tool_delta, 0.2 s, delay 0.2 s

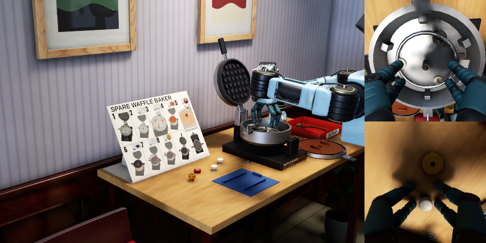R 460 645 1976, 0 100 0, 97 0 -23, 32, tips 18 -24 131, 19 24 131, -19 24 131, -19 -24 131. L 361 510 1766, 2 100 -3, -65 4 76, 74, tips 19 46 131, 19 -45 132, -19 -45 131, -19 45 132. Base. Camera 664, 0 28 96, 100 -1 0

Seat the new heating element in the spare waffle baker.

R500500500500500500499t500500500i500500500m500500500r500500500 L499501544491500499508t500504500i500495500m500496500r500504500 B500500500
